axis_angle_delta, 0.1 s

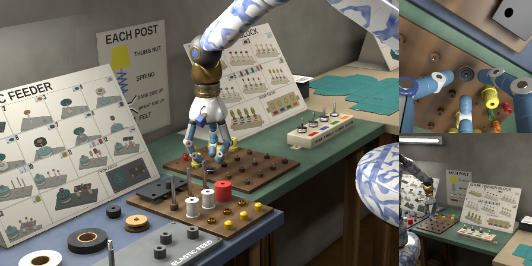R 577 40 55, -1 0 -100, 97 -25 -1, 36, tips 0 -26 146, 23 13 147, -22 13 147. Base. Camera -34 1266 582, 44 -84 -32, -89 -45 -4

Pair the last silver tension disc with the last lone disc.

position: 0.0 0.0 -0.1; rotation: 0.39 -0.91 -0.13 0.1; gripper: 3.7; index: 0.0 0.0 0.0; middle: 0.0 0.0 0.0
base: 0.0 0.0 0.0
